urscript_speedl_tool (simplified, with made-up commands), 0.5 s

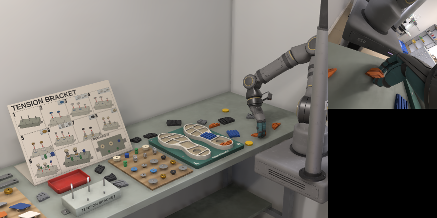R 374 830 1772, 1 100 0, 6 0 -100, 25, tips 12 20 105, 18 58 106, 3 58 105. Base. Camera 844, -1 37 93, 100 4 0

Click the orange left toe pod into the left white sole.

speedl(in_tool([-0.024, 0.000, -0.049, 0.00, 0.00, 0.18]), a=5)
rq_move(230)
set_thumb([0.000, 0.012, -0.003])
set_index([0.000, -0.011, -0.002])
set_middle([0.000, -0.009, -0.001])
set_base([0.000, 0.000, 0.000])
